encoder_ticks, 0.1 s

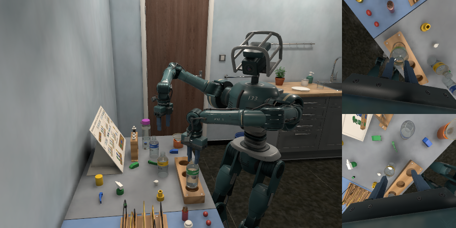R joints 127 45 -124 101 -66 80 119, 462 -237 254, 1 0 -100, -96 -30 -1, 65. L joints 102 17 -103 82 103 -82 77, 499 44 190, 0 -1 -100, 24 -97 1, 26. Torso joints 448. Base. Camera 1177 764 753, -57 -75 -33, -80 61 1
3496,2561,638,3195,1294,2961,3400,65,3213,2243,874,2984,3223,1114,2925,26,448,0,0,2048

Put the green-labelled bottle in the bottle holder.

3496,2561,638,3195,1294,2961,3400,65,3210,2246,873,2995,3219,1118,2934,20,448,0,0,2048
